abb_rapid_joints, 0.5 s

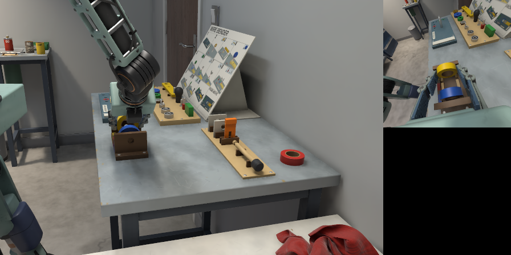R joints 47 46 39 123 26 45 43, 369 117 67, -16 75 -64, 98 21 0, 57. Torso joints 429. Base. Camera 470 -800 392, 7 94 -35, 100 -6 2
MoveAbsJ [46.9,46.2,38.6,122.8,26.0,45.1,42.6], vmax, fine, tool0;
g_MoveTo 56.8;
Set_torso [428.6];
Set_base [0.0,0.0,0.0];

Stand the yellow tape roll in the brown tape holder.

MoveAbsJ [46.4,47.9,37.7,122.9,25.7,43.0,41.9], vmax, fine, tool0;
g_MoveTo 70.0;
